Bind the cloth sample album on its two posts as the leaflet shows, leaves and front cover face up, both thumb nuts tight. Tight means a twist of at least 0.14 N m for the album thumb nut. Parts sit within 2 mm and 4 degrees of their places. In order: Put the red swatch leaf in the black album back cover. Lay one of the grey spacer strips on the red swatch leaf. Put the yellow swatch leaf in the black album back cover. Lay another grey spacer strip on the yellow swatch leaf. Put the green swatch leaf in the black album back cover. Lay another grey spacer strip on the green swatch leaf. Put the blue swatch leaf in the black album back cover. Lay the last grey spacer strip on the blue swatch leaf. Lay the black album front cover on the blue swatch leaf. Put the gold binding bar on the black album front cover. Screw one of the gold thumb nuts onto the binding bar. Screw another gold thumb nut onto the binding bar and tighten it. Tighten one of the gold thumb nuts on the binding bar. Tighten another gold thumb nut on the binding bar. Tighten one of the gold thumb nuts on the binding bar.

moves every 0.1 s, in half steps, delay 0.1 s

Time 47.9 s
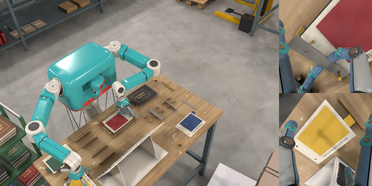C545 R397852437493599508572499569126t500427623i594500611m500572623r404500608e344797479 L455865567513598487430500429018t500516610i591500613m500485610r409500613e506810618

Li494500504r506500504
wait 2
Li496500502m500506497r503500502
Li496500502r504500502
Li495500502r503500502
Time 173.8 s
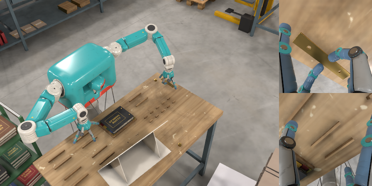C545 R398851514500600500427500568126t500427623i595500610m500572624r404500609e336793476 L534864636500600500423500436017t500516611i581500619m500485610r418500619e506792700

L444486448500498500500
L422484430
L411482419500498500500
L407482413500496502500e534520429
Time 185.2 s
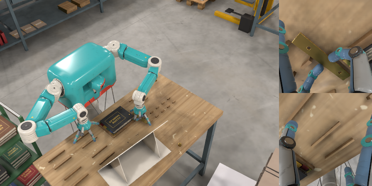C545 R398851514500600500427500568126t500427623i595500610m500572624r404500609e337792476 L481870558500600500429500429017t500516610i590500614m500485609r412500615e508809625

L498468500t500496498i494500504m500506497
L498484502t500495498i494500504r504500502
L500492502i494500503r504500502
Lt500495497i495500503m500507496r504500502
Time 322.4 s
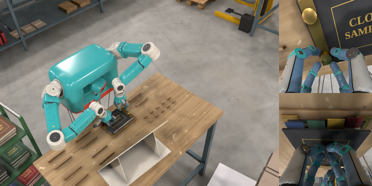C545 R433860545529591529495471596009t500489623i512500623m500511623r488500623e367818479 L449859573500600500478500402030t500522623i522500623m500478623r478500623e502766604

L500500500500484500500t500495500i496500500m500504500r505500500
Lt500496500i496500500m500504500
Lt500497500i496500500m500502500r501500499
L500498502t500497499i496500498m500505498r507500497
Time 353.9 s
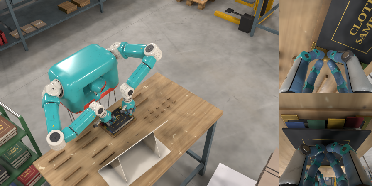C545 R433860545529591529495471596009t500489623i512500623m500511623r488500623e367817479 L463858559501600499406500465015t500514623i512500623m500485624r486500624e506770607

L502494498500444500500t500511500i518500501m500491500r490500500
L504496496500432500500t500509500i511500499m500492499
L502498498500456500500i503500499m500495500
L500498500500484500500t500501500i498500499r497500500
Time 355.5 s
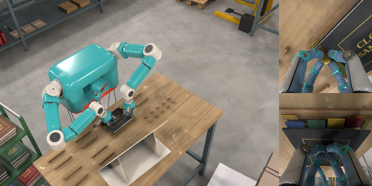C545 R433860545529591529495471596009t500489623i511500623m500511623r488500623e367817479 L463860559500600500426500433016t500515623i513500622m500485622r483500623e505769606

Lt500490495i488500494r517500492
L500498500i489500494m500512494r516500492
Lm500511494
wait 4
Ri506500502 L502500500
hold
Lm499511494r517500491
Lt500488494i487500493m499513493r519500490
Lt500487493i485500491m499515492r521500488
Lt500484491i481500488m499519489r525500485
Lt500478486i473500481m499527482r533500477
L502500500500504500500t500478485i473500480m499528481r533500476
L502500500500536500500i473500480m499528481r534500475
L502500498500570500500m499528481e504508500
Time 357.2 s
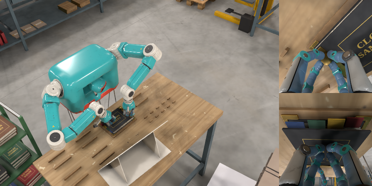C545 R433860545529591529495471596009t500489623i512500623m500511623r488500623e367818479 L463860559500600500423499436015t500514622i512500621m500486621r483500623e505769606

L502500498500560500500m499527481
L502500502500530500500i475500482m499528481
Lt500480487m498529480
Ri505500502 L504500504500504498500m498529480
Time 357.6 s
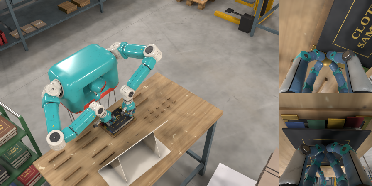C545 R433860545529591529495471596009t500489623i512500623m500511623r488500623e367817479 L463860558499600499407499464014t500512621i510500620m500485622r481500623e506771606

Lm498529479
Lm498529479
Rt500493502 Lt499485490i480500487m498525484r530500481
Lt500494497i492500496m499510496r513500495
Lt500501500i501500500m500499500r500500501
Rt500494503 Lt500502500i502500500m500498500r499500500
Lt500502500i503500500m500497500r498500500
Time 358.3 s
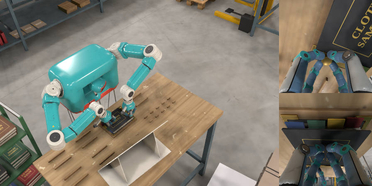C545 R433860545529591529495471596010t500488622i512500623m500511623r488500623e367817479 L463860558500600499407499464017t500514622i512500621m500484622r480500624e506771606

Ri505500503 Lt500503500i503500500m500496500r497500500
Lt500507500i509500501m500494500r494500499
Lt500508501i509500502m500495501r494500500
Li508500502r494500500
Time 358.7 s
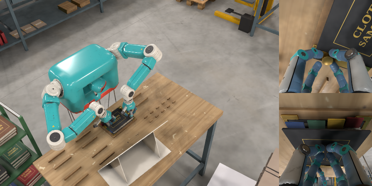C545 R433860545529591529495471596010t500488623i512500623m500511623r488500623e367817479 L464860558500600499406500465030t500521622i519500622m500478622r477500622e506771606

Lm500498501r495500501
Li503500501r495500501
L498496502i504500501m500499500
L496490504
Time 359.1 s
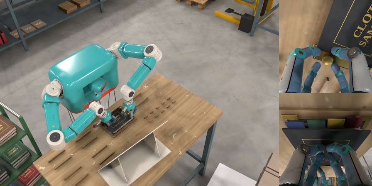C545 R433860545529591529495471596010t500488623i512500623m500511623r488500623e367817479 L464860558500600499406500465034t500524623i522500622m500477623r474500622e506771606

L489476511500496500500i504500501r498500501
Rt500495503 L481464518500490500500i501500500r503500500
L463470535500474500500
L446486553500458500500i499500500r504500500
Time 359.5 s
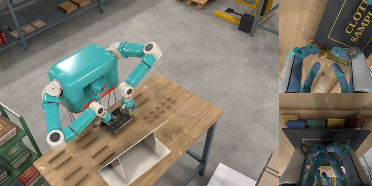C545 R433860545529591529495471596009t500489623i512500623m500511623r488500623e367817479 L461856561500600499409500460035t500524623i525500623m500476623r473500623e505768607

L443502557500454500500
L450510550500458500500
Ri506500502 L468518531500474500500e482496481
L489524511
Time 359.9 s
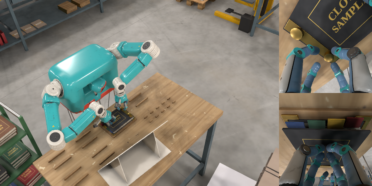C545 R433860545529591529495471596009t500489623i512500623m500511623r488500623e367817479 L449858573500600499426499433035t500524623i524500623m500476623r476500623e501763605

L500516502
L500506500
hold
L500498500
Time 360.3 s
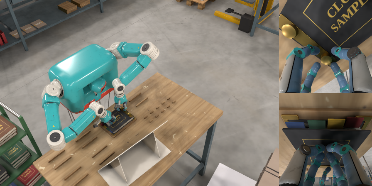C545 R433860545529591529495471596009t500489623i512500623m500511623r488500623e367817479 L449860573500600499426499433035t500524623i524500623m500476623r476500623e501764604

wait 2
Lt500499500i499500500m500501500r501500500
Ri505500502 Lt500493498i491500497m500509497r509500497
Rt500494502 Lt500486494i480500491m500520491r520500491
Lt500479489i471500483m500529483r529500483
Lt500485492i478500487m500522487r523500486
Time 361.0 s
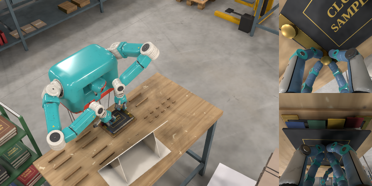C545 R433860545529591529495471596009t500489623i512500623m500511623r488500623e367817479 L449860573500600500426499433017t500516620i514500619m500485620r483500621e501765604

Rt500494503 Lt500492496i489500494m500513493r515500492
Lt500493497i490500495m500512494
Lt500491495i487500493m500516491r519500490
Lt500490495i486500493
Ri505500503 L500498498t500489494i484500491m500518489r521500488
Lt500488493i483500489m500520488r522500486
L500498500t500486492i480500487m500522486r525500484
Lt500484490i477500485m500525483r528500481
Li478500485
Lt500489494i484500491m499519489r522500487
Lt500491495i487500493m499516491r520500489
Lm499516491
L500498498500518500500t500487493i482500489m499521487r524500485
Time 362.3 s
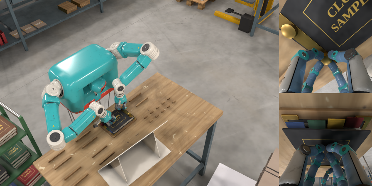C545 R433860545529591529495471596009t500489623i512500623m500511623r488500623e367817479 L449860573500600500426499433016t500515620i513500620m500486620r483500621e501765604

Ri505500502 L498498498500556500500t500485491i479500486m499523484r527500482
L498498498500568500500t500484490i478500484m499525483r528500481
L500498498500544500500m499525483e498500498
Rt500493502 L500498500500518500500i478500485m499525483
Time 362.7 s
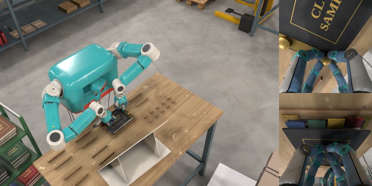C545 R433860545529591529495471596009t500489623i512500623m500511623r488500623e367817479 L449860573500600500408499461015t500515620i512500619m500486620r483500621e502766604

Li479500486m499525483
Lt500485491m499525483r529500480
Rt500494503 Lm499525483
Lm498525483
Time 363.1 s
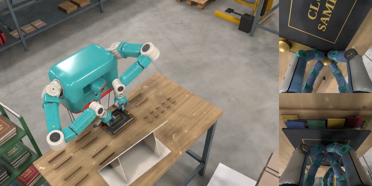C545 R433860545529591529495471596010t500488622i511500623m500511623r488500623e367817479 L449860573499600500406499465015t500515620i512500619m500486620r483500621e501766604

L498498500500508500500m498525483
L498500500500522500500m498525483
L498500500500526500500m498525483
L500498500500518500500i480500487m498525483
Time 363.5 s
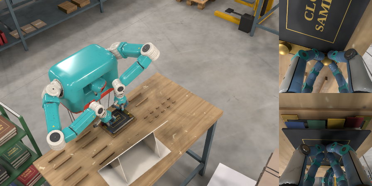C545 R433860545529591529495471596009t500488623i512500623m500511623r488500623e367817479 L449861573499600500404499473015t500515620i512500619m500486620r483500621e501766603

Lm498525483
Lm498525483
Ri506500503 Lm498525483
Lm497525483
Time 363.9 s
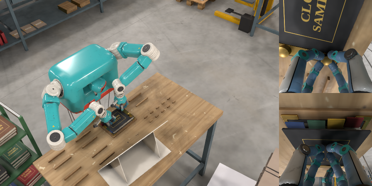C545 R433860545529591529495471596009t500488623i512500623m500511623r488500623e367817479 L449861573499600500402499478015t500515620i512500619m500486620r483500621e502766603

Lm497525483
L498498500500508498500m497525483
L498498500500522498500i480499487m497525483r529499479
L498498500500526500500t499485491i480499487m497525483
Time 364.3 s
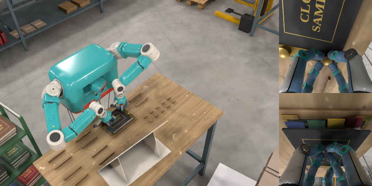C545 R433860545529591529495471596009t500488623i512500623m500511623r488500623e367817479 L449861573500600500402500482015t500515620i512500619m500486620r483500621e501766603

Rt500495503 L500498500498518502500t499485491m497524483r529499479
L498498500i480499487m497524483r529499479
Ri506500502 L498498500500502500500t499484490i480499487m497523484
Lt499484490m497523484
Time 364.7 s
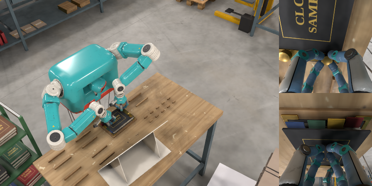C545 R433860545529591529495471596009t500489623i512500623m500511623r488500623e367817479 L449861573500600499400499492015t500515620i512500619m500487619r483500621e502767604

Lt499484490m497523484
Rt500494503 Lt499484490m496523484
L498498500500508500500m496523484
L498498500500522500500m496523484
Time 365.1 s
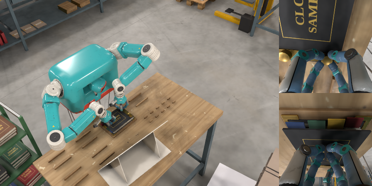C545 R433860545529591529495471596009t500489623i512500623m500511623r488500623e367817479 L449861573500600500400500492015t500515620i512500619m500487619r483500621e502767604

L498498500500526500500i480500488m496523484
L498498500500518500500m496523484
Lt499484491m496524484
Lm496524483r530500478
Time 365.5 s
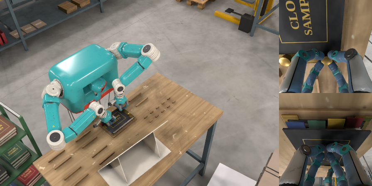C545 R433860545529591529495471596009t500489623i512500623m500511623r488500623e367817479 L449861573500600500400500506015t500515620i512500619m500486620r483500621e502767604

Rt500493502 Lm496524483
Lt499484490m496524483
Lt499484490m496524483
Rt500493503 L498498500500506500500t499484490m496524483
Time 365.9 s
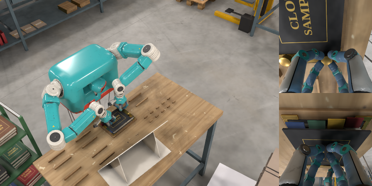C545 R433860545529591529495471596009t500489623i512500623m500511623r488500623e367817479 L449861573500600500400500506015t500515620i512500619m500486620r483500621e502767603

L498498500500516500500t499484490i480500487m496524483e494494497
Ri505500503 L498500500500518500500t499484490m496524483
L498498500500512500500t499484490m496524483
Lt499484490m496524483
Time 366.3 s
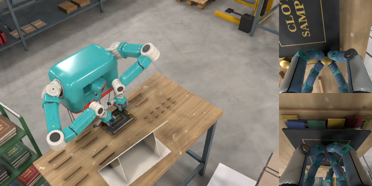C545 R433860545529591529495471596009t500489623i512500623m500511623r488500623e367817479 L449861573500600500401500514015t500515620i513500619m500486620r484500621e501766603

Lm496524483
Lt499485491m496524483r530500478
Lt499485491m496524483
Lt499485491m496524483
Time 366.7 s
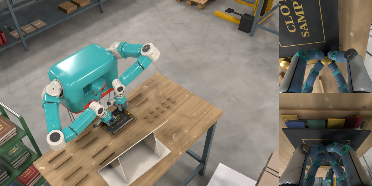C545 R433860545529591529495471596009t500489623i512500623m500511623r488500623e367817479 L449861573500600500401500515015t500515620i513500620m500486620r484500620e502766603

L500498498500506500500t499484491m496524483
L500498498500516500500t499484491m496524483
Ri506500503 L498498498500518500500t499484490m496524483
L498500500498512500500t499484490m496524483
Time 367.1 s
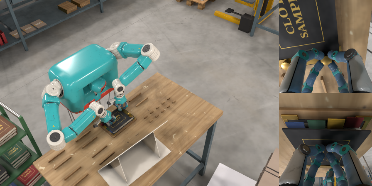C545 R433860545529591529495471596009t500488623i512500623m500511623r488500623e367817479 L449861573500600500402500522015t500515620i513500620m500486620r484500620e502767603

Lt499484490m496524483
L500498500500502500500t499485490m496524483r529500478
Lt499485491m496525483r530500478
Lt499485491m496524483
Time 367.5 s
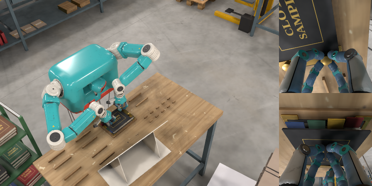C545 R433860545529591529495471596009t500488623i512500623m500511623r488500623e367817479 L449861573500600500403500525015t500515620i513500620m500486620r484500620e502767603

Lt499485491m496524483
Rt500494504 L500498498500506500500t499485491m495524483
L500498498500514500500t499485491i480500487m495524483r530500477
L498498500500522500500t499485491m495524483r529500479
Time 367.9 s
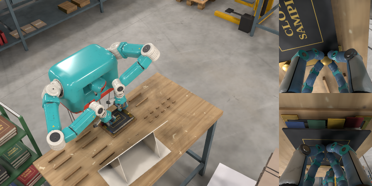C545 R433860545529591529495471596009t500489623i512500623m500511623r488500623e367817479 L449861573500600500404500527015t500515620i513500620m500486620r484500620e502767603

Rt500494503 L498498500500524500500t499485491m495524484
L498500500500526500500t499485491m495524484r530500478
Ri506500502 L498500500500526500500t499484490m495524484r530500477
Rt500493502 L498498500500526500500t499484490m495524484
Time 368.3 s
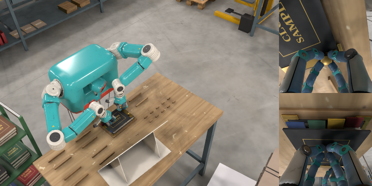C545 R433860545529591529495471596009t500489624i512500624m500511623r488500623e367817479 L449861573500600500409500543015t500515620i513500620m500486619r484500620e502767603

L498498500500526500500t499484491m495524484r530500478
L498500500500522500500t499484491m495524484
L498500498t499484491m495524484
L498500498500506500500t499484490m495524484
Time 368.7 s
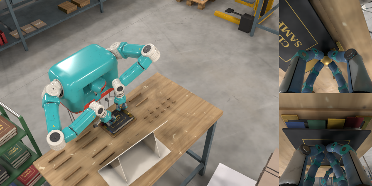C545 R433860545529591529495471596009t500489623i512500623m500511623r488500623e367817479 L449861573500600500417500556015t500515620i513500620m500486619r484500620e502768603

Lt499484490m495523484
Lt499484490m495523484
Lt499484490m495523484
Lt499484490m495523484
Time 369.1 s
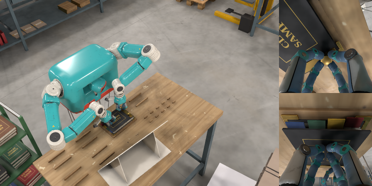C545 R433860545529591529495471596009t500489623i512500623m500511623r488500623e367817479 L449861573500600500417500556015t500516621i513500620m500487619r484500620e502768603

L498500500500506500500t499484490m495523484
L498500500500514500500t499484490m495523484
L498500500500522500500t499484490m495523484e498498498
L498500500500524502500t499484490m495523485
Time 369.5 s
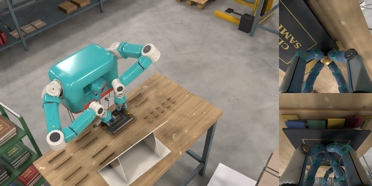C545 R433860545529591529495471596009t500489623i512500623m500511623r488500623e367817479 L449861573500600500421500561015t500516621i513500620m500487619r484500620e502768603

L498498500500526500500t499483490m495523485r528500480
L498498500500526500500t499483490i481500488m495522485
Ri505500503 L496498500500526500500t499483489m495522485r529500478
L496498500500526500500t499483489m495522485r530500477
